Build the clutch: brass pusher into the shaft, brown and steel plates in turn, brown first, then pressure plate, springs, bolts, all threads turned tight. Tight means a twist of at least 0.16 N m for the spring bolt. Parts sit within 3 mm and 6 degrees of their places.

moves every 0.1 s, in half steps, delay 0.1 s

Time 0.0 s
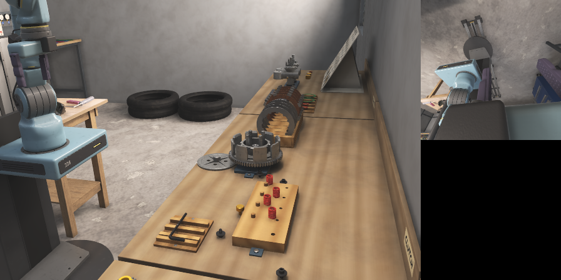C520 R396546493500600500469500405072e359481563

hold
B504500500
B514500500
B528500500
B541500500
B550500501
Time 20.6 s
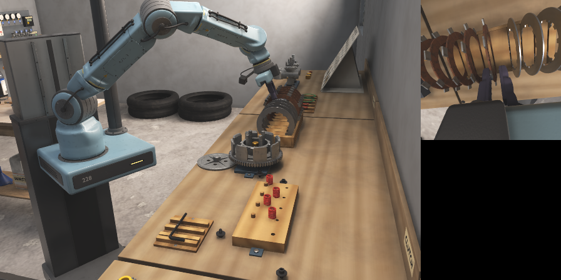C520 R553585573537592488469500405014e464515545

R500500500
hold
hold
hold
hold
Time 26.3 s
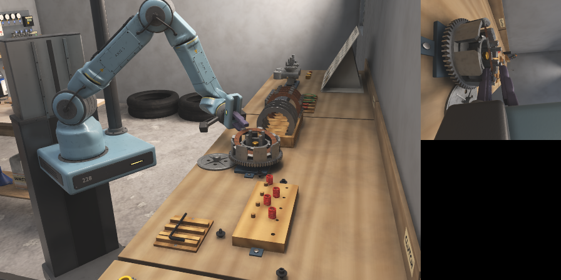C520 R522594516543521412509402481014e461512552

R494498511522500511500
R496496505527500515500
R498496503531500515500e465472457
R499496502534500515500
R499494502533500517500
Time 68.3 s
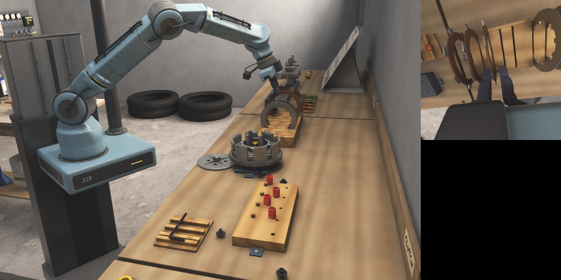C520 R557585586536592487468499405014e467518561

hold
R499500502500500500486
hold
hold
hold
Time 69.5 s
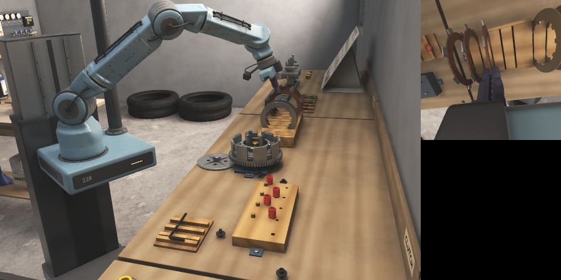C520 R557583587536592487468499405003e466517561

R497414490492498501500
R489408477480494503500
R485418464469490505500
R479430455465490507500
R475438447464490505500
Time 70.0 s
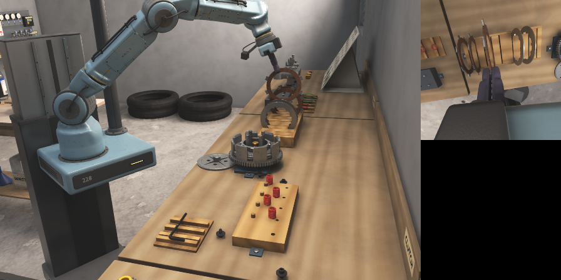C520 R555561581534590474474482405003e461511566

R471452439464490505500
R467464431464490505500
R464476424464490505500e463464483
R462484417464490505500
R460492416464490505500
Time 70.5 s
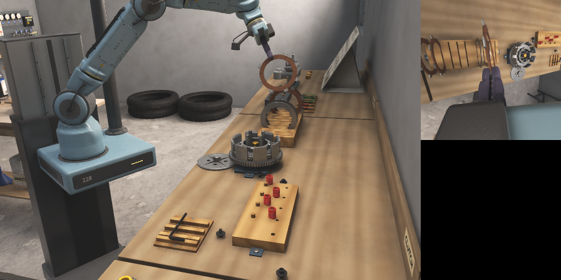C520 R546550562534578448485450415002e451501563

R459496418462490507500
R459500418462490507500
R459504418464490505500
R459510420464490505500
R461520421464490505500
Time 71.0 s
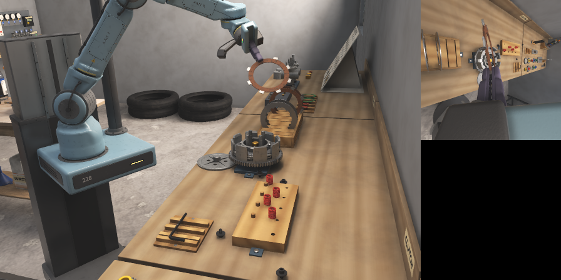C520 R534550539536558427496423436002e441494560

R466536425465490507500
R468554432465492507500
R472574444466492505500
R476590455469492505500
R482592464475492504500
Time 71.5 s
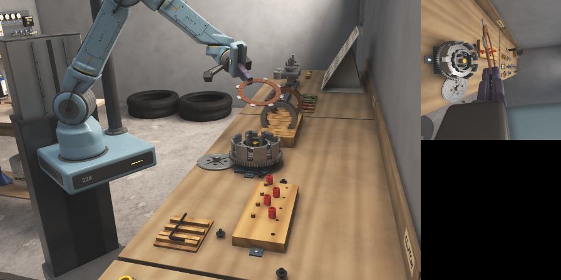C520 R525565520540534415505406465002e445496560

R485586469478494503500
R489564477483496503500
R492542487489496502500
R495518494494498501500
hold
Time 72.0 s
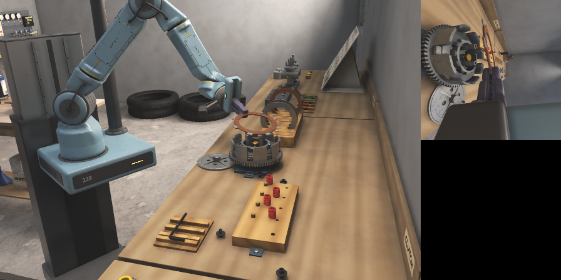C520 R522582514544521413509402481002e455505561

hold
R503508500e506506492
R503520500
R503532500499502502500
R502536501
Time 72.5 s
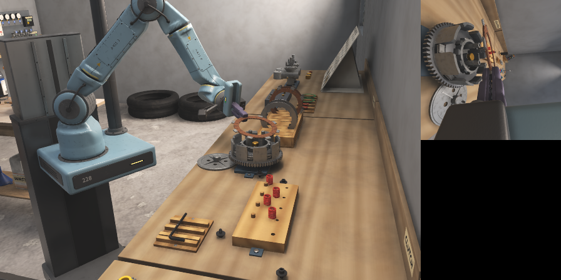C520 R523585514544521412509402481002e458507560

R502534501
R500524500
R500518500
R498514499
R498510499
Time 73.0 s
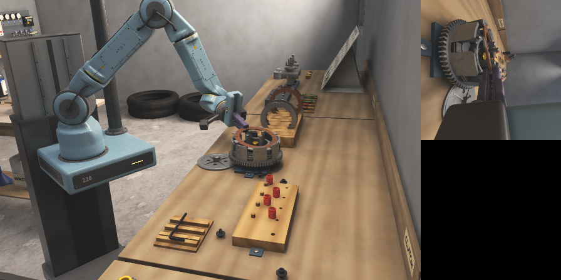C520 R523593514543521412510402482003e462512561

R500504500
hold
hold
R501500498500500500510
R501500498500500500508
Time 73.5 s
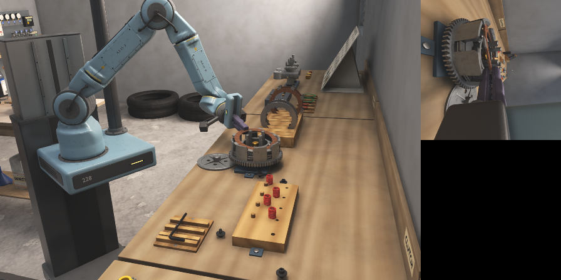C520 R523593514543521412509402482004e462512561

hold
hold
R497500508
R491500518
R489498522508500503506
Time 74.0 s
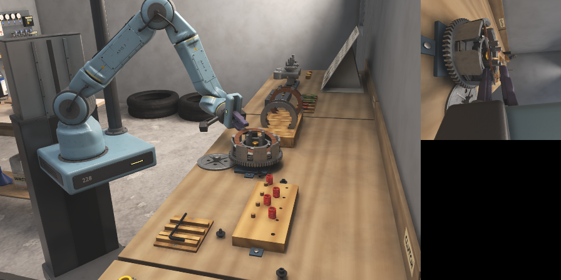C520 R522593516543521412510402482014e462512562

R492498514518502509500
R495496506525500513500
R499496504529500514500
R499494502533500517500
R499494502533500517500
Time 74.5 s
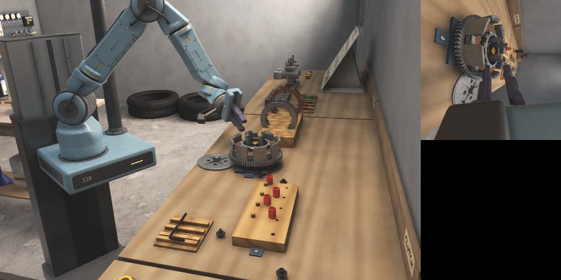C520 R521593518539546420521411459020e454504555

R498494503533500517500
R500494503534500515500
R500494503534498515500
R498494503533498517500
R498492503533500517500
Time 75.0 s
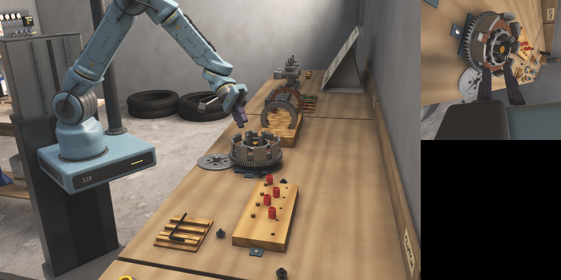C520 R520591519530573439533432435020e446499545

R499494502531500515500
R500496503526500512500
R500496503517500507500
R499498502509500504500
hold
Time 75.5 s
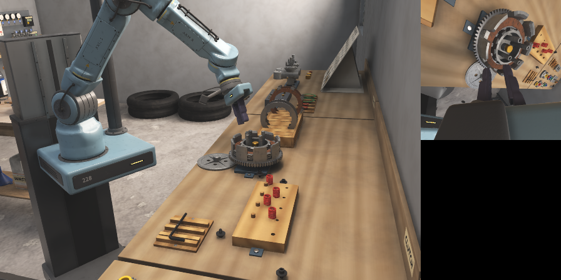C520 R520590520522586455539450423020e443498538

R500500500
hold
hold
R504496505504504498500
R508490513508508496500
R513478522513514492500
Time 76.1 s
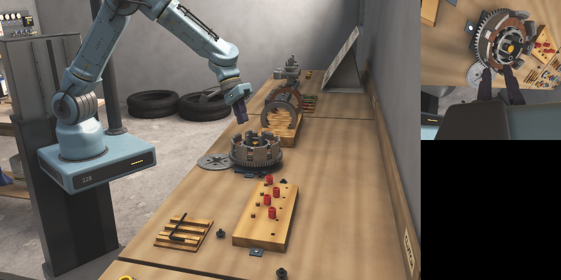C520 R521589521522587457537451421020e443498538

R519470531518520489500
R524468535520526487500
R526468539522526487494
R528470543522526487500
R530474544522526487500
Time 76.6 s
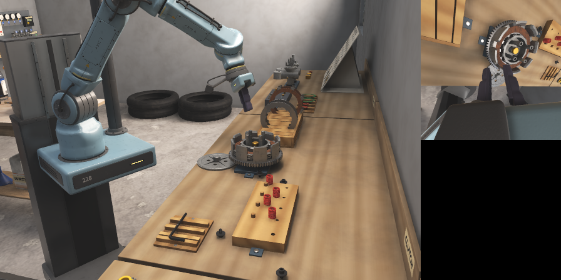C520 R527581530525591468514464408016e443498539

R533482549522528487500
R532486551523528485500
R532488551523526485500
R534490552521526485500
R537498557520524487500
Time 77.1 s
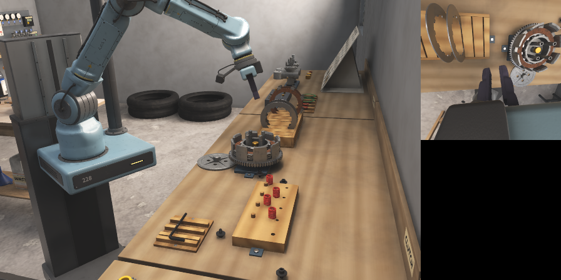C520 R535576544531593481485485402014e446499542

R539506559520522487500
R533510547514516491500
R522508531509510494500
R509504514
hold
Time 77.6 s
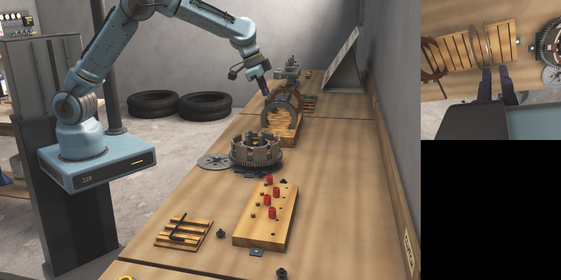C520 R544578556536592488469499405014e451503545

R500500500500500500500
hold
R501502498
R504510498
R507520498
R511530496
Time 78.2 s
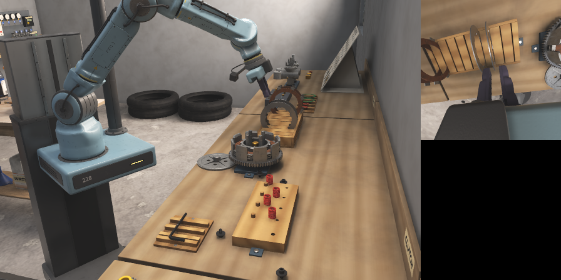C520 R545580556536592488469500405014e453504545

R513536492
R512532494
R508522496
hold
hold
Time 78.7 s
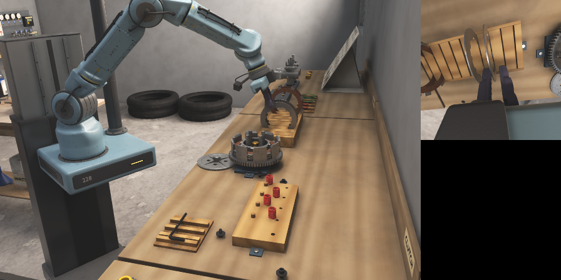C520 R547587554536592488469499405014e456507544

R500500500500500500486
hold
hold
hold
hold
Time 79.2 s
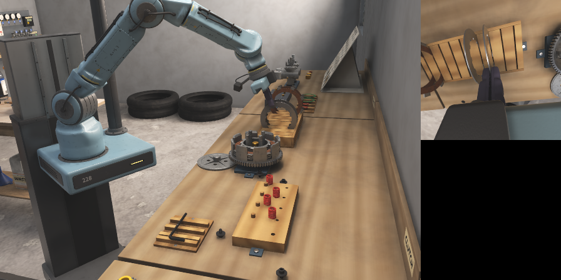C520 R547587554536592488469499405002e456508544

hold
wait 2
R500486500
R500468500
R500442497498500499500e484484495
R496428492494500501500
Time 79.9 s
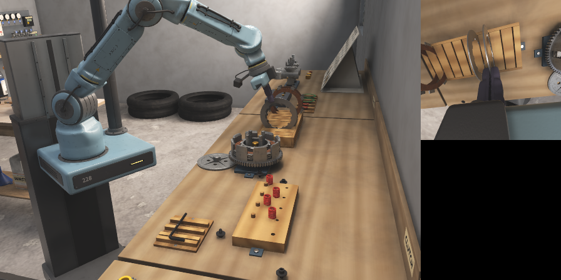C520 R547580554536592487469499405001e454506544

R487446480482496504500
R481472471471490506500
R479488465466490505500
R479490462465490504500
R479490465464490505500
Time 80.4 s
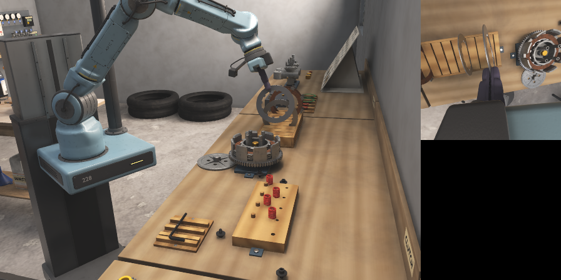C520 R542572546534588467476474406001e450501549

R481490466465490507500
R479492465466490505500
R477492463466490505500
R478494466466490505500
R481496466465492507500
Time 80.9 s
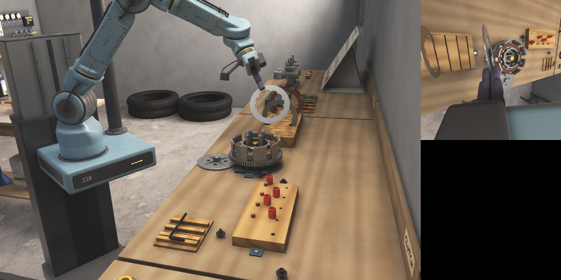C520 R536570536534575443487444418001e446498554

R481498466464492505500
R478500466465490504500
R478502466466490505500
R479506465465490507500
R481514466465490507500
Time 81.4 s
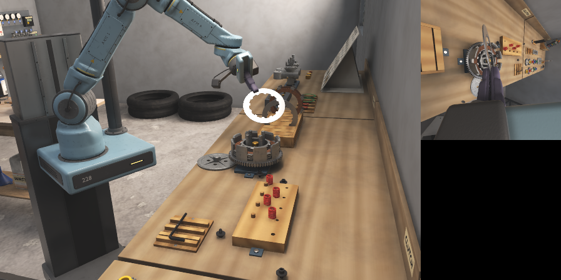C520 R530570526536555424498419441001e445497559

R479522467466490505500
R479530467466490505500
R478534466466492505500
R479538467466492505500
R481538471469492505500e532528507
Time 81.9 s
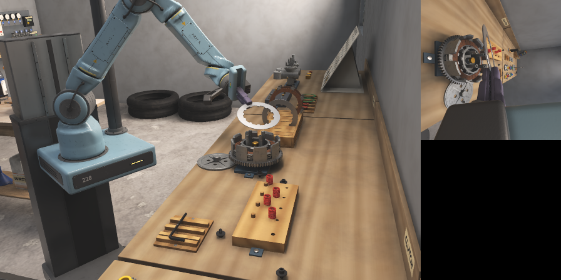C520 R525578517541531414506405469001e451501563

R485530479478494503500
R491518486486496502500
R496506495
hold
hold
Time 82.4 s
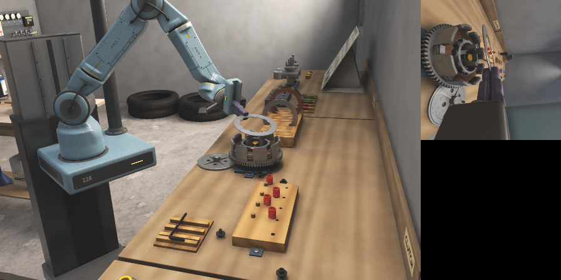C520 R523582514544521413509402481001e455505564

R501510498
R501520498499502502500
R502532497497504500500
R501538498
R501534498500502500500
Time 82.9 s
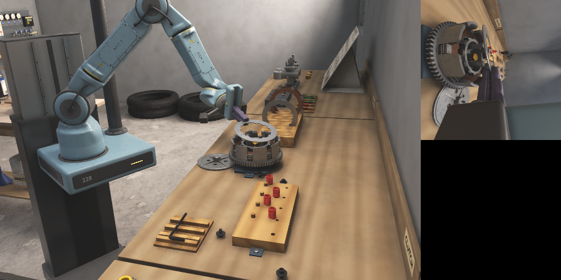C520 R523589513542520412509402482001e460510564

R500526500
R500518500
R501516498
hold
R500502500
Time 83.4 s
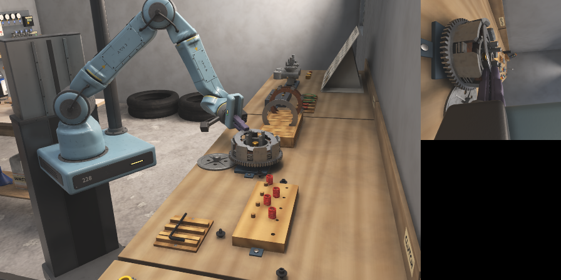C520 R523594513542521412509402481001e463513564

hold
hold
R500500500500500500510
R500500500500500500508
hold
hold
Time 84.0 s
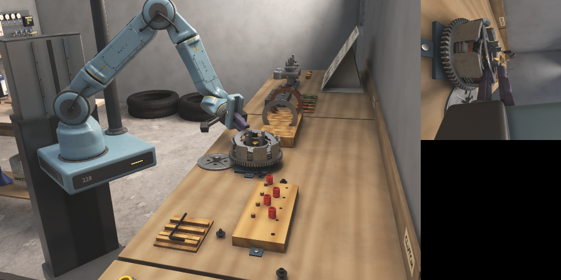C520 R523594513542521412509402481014e463513564

R496500505500500500506
R493498517502500501500
R490496520509500504500
R493496512518500509500
R498498503525500513500
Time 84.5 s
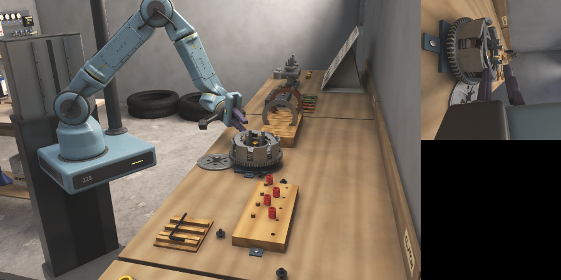C520 R522593517541529413512404474020e460509564

R499496502531498515500
R498494503533498517500
R496494505533500517500
R498496506534500515500
R496494505534498515500
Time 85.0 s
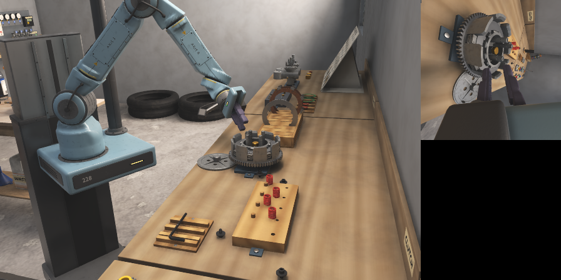C520 R521592518535559427526419448020e451501554

R498492503532498514500
R498494506531500515500
R498492506531500515500
R496494505529498514500
R498494503524498511500
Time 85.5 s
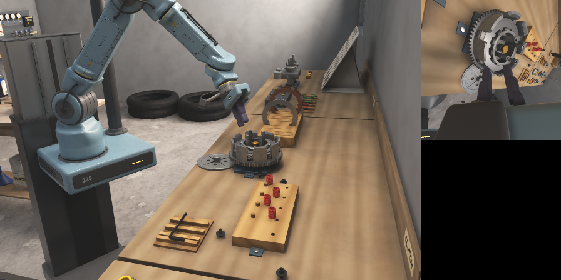C520 R520591519526581448537442427020e445498544

R500496503517500507500
R500498503511500506500
R499500502
hold
hold
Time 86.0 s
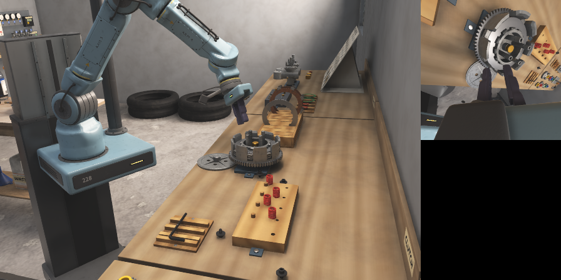C520 R520590520522587456539450423020e443498540

hold
R504494511502504497500
R513486527506508495500
R523476549512514494500
R532468568517520490500
R540462584520524487500
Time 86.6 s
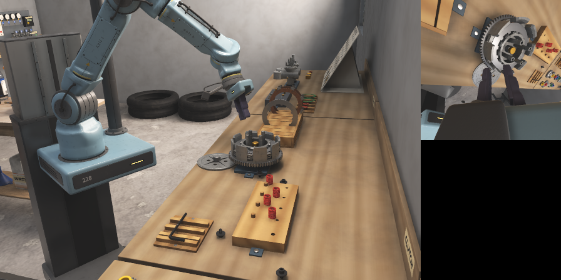C520 R524586527523589460531454417020e444498543

R543462586520526487494
R545470590522526487500
R545476593522526487500
R544482595522526487500
R546486596522526487500
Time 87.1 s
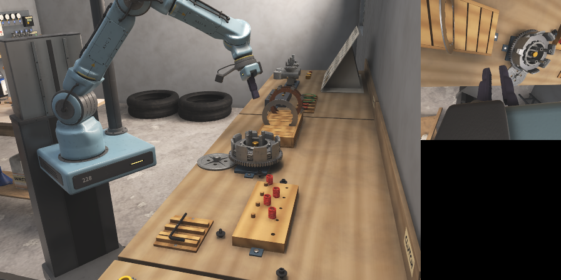C520 R536577552526592472503470405014e450501551

R546490596522524487500
R546490596520524487500
R547494594518522489500
R547502594518520489500
R543508589514518491500
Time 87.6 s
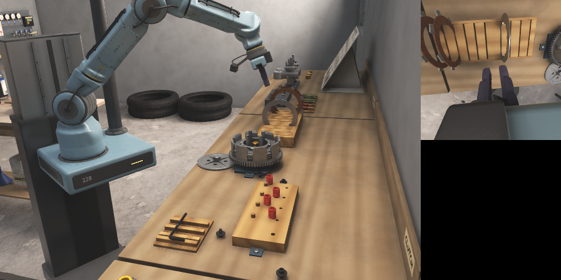C520 R549575579532593483479490403014e459509562

R539508581512514491500
R531508563509510494500
R517504535505506496500
R507502515
R502502504
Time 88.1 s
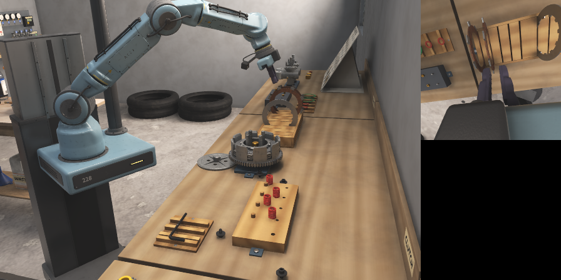C520 R557577595536593487468499405014e465516571

hold
hold
R503508500
R507518498
R512530494
